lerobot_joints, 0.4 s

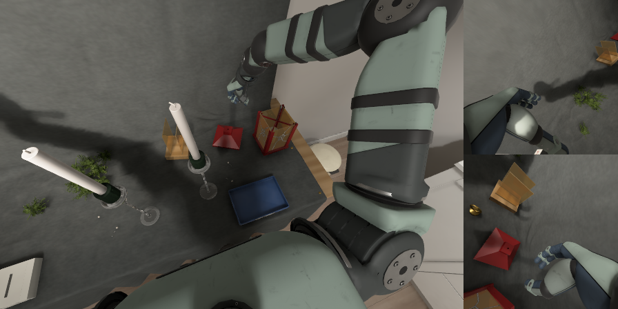R joints 137 21 24 95 27 -15 -56, 574 -224 233, -4 -32 -95, 82 52 -22, 30, tips 12 18 105, 20 61 105, 5 61 105, -8 34 56. L joints 167 40 -39 42 -64 -76 0, 418 553 520, 0 0 -100, -98 19 0, 81, tips 13 10 103, 18 -89 104, 3 -90 105, -11 -90 102. Torso joints 769. Base. Head -20 59. Camera 118 -22 686, 48 -18 -86, -34 -94 0
{"right_j1.pos": 137.3, "right_j2.pos": 21.0, "right_j3.pos": 23.6, "right_j4.pos": 95.1, "right_j5.pos": 26.8, "right_j6.pos": -15.0, "right_j7.pos": -56.3, "right_grip.pos": 37, "right_thumb_x.pos": 12.5, "right_thumb_y.pos": 18.0, "right_thumb_z.pos": 104.5, "right_index_x.pos": 20.0, "right_index_y.pos": 61.0, "right_index_z.pos": 105.4, "right_middle_x.pos": 5.5, "right_middle_y.pos": 60.5, "right_middle_z.pos": 105.2, "right_ring_x.pos": -8.1, "right_ring_y.pos": 33.7, "right_ring_z.pos": 55.7, "left_j1.pos": 167.0, "left_j2.pos": 40.1, "left_j3.pos": -38.8, "left_j4.pos": 42.0, "left_j5.pos": -63.7, "left_j6.pos": -75.8, "left_j7.pos": 0.2, "left_grip.pos": 100, "left_thumb_x.pos": 12.6, "left_thumb_y.pos": 10.3, "left_thumb_z.pos": 103.3, "left_index_x.pos": 17.7, "left_index_y.pos": -89.0, "left_index_z.pos": 104.3, "left_middle_x.pos": 3.4, "left_middle_y.pos": -89.5, "left_middle_z.pos": 105.3, "left_ring_x.pos": -10.6, "left_ring_y.pos": -90.1, "left_ring_z.pos": 102.1, "t1.pos": 768.5, "forward.pos": 0.0, "left.pos": 0.0, "turn_left.pos": 0.0, "pan.pos": -19.9, "tilt.pos": 59.0}

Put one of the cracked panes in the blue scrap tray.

{"right_j1.pos": 148.4, "right_j2.pos": 26.7, "right_j3.pos": 24.5, "right_j4.pos": 112.2, "right_j5.pos": 41.1, "right_j6.pos": 1.8, "right_j7.pos": -28.7, "right_grip.pos": 37, "right_thumb_x.pos": 12.7, "right_thumb_y.pos": 18.4, "right_thumb_z.pos": 104.6, "right_index_x.pos": 19.9, "right_index_y.pos": 61.0, "right_index_z.pos": 105.4, "right_middle_x.pos": 5.4, "right_middle_y.pos": 61.1, "right_middle_z.pos": 104.9, "right_ring_x.pos": -8.1, "right_ring_y.pos": 33.8, "right_ring_z.pos": 56.0, "left_j1.pos": 167.1, "left_j2.pos": 39.9, "left_j3.pos": -39.3, "left_j4.pos": 42.3, "left_j5.pos": -64.1, "left_j6.pos": -75.5, "left_j7.pos": 0.4, "left_grip.pos": 100, "left_thumb_x.pos": 12.6, "left_thumb_y.pos": 10.3, "left_thumb_z.pos": 103.3, "left_index_x.pos": 17.8, "left_index_y.pos": -89.0, "left_index_z.pos": 104.3, "left_middle_x.pos": 3.4, "left_middle_y.pos": -89.5, "left_middle_z.pos": 105.3, "left_ring_x.pos": -10.6, "left_ring_y.pos": -90.1, "left_ring_z.pos": 102.1, "t1.pos": 769.1, "forward.pos": -0.1, "left.pos": -0.1, "turn_left.pos": 0.0, "pan.pos": -19.9, "tilt.pos": 59.0}
